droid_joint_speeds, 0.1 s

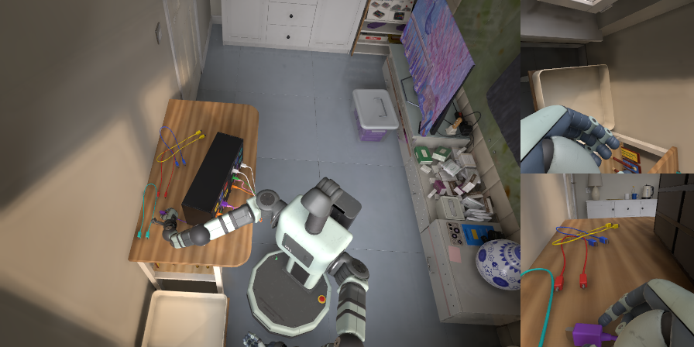R joints 85 20 -28 69 31 -28 154, 321 -671 17, 13 -75 -65, -98 -18 0, 13, tips 13 21 104, 13 58 105, 5 36 62, -8 34 55. L joints 121 25 2 115 -49 -1 59, 467 61 187, 3 -100 8, -50 5 87, 24, tips 12 -21 104, 18 -58 106, 3 -57 105, -10 -58 102. Torso joints 713. Base. Camera 645 180 1658, -43 -34 -83, -68 73 5

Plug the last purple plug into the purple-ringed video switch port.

[-0.03, 0.01, 0.00, -0.04, -0.01, -0.01, 0.00, 0.85, -0.001, 0.019, 0.000, 0.000, -0.013, 0.000, 0.000, 0.000, 0.000, 0.000, 0.000, 0.000, 0.00, 0.00, 0.00, 0.00, 0.00, 0.00, 0.00, 0.71, 0.000, 0.000, 0.000, 0.000, 0.000, 0.000, 0.000, 0.000, 0.000, 0.000, 0.000, 0.000, 0.000, 0.000, 0.000, 0.00]
